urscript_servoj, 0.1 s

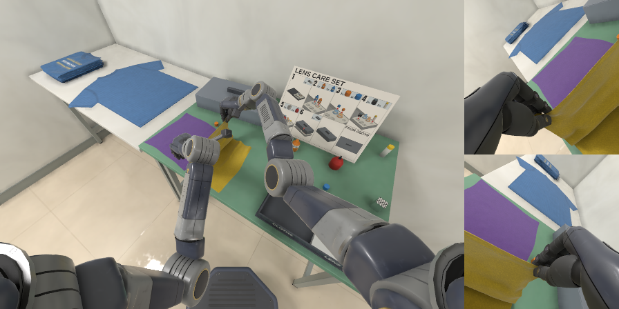R joints -15 65 17 29 22 -60 -54, 717 26 974, 13 15 -98, 61 77 20, 0, tips 14 44 125, 22 52 126, 4 52 127, -12 49 121, -28 50 109. L joints -53 26 36 100 -53 -84 41, 523 157 977, 17 13 -98, -76 -61 -21, 0, tips 15 -39 125, 22 -52 126, 4 -49 126, -12 -49 121, -27 -49 110. Torso joints 644. Base. Head 0 52. Camera 110 0 1498, 62 0 -79, 0 -100 0
servoj([-0.2673, 1.1382, 0.2943, 0.5065, 0.3804, -1.0444, -0.9450]) # right
rq_move(255) # right
set_thumb([0.014, 0.044, 0.125]) # right
set_index([0.022, 0.052, 0.126]) # right
set_middle([0.004, 0.052, 0.127]) # right
set_ring([-0.012, 0.049, 0.121]) # right
set_little([-0.028, 0.050, 0.109]) # right
servoj([-0.9176, 0.4591, 0.6360, 1.7454, -0.9165, -1.4638, 0.7103]) # left
rq_move(255) # left
set_thumb([0.015, -0.039, 0.125]) # left
set_index([0.022, -0.052, 0.126]) # left
set_middle([0.004, -0.049, 0.126]) # left
set_ring([-0.012, -0.049, 0.121]) # left
set_little([-0.027, -0.049, 0.110]) # left
set_torso([0.644])
set_base([0.000, 0.000, 0.0000])
set_head([0.0001, 0.9003])

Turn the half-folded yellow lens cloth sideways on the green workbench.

servoj([-0.2668, 1.1324, 0.2944, 0.5176, 0.3789, -1.0446, -0.9446]) # right
set_thumb([0.017, 0.060, 0.119]) # right
set_index([0.020, 0.041, 0.122]) # right
set_middle([0.005, 0.046, 0.124]) # right
set_little([-0.028, 0.049, 0.109]) # right
servoj([-0.9178, 0.4574, 0.6377, 1.7512, -0.9138, -1.4670, 0.7082]) # left
set_thumb([0.016, -0.058, 0.118]) # left
set_index([0.020, -0.040, 0.121]) # left
set_middle([0.004, -0.045, 0.124]) # left
set_ring([-0.012, -0.048, 0.121]) # left
set_little([-0.027, -0.049, 0.109]) # left
set_base([0.000, 0.000, -0.0002])
set_head([0.0017, 0.8982])
